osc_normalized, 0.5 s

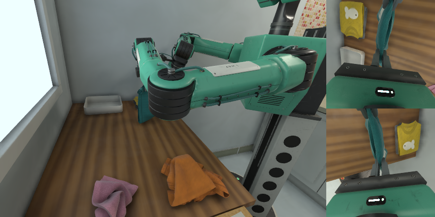R 494 30 992, 31 -17 -94, 54 -78 32, 7. L 591 100 994, 4 -34 -94, -55 78 -31, 8. Base. Camera 334 818 1227, 20 -89 -41, -96 -25 8

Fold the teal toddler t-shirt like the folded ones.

[-0.112, 0.155, -0.255, 0.000, 0.000, -0.007, 0.93, -0.105, 0.144, -0.258, 0.011, 0.000, -0.019, 0.91, 0.000, 0.000, 0.000]
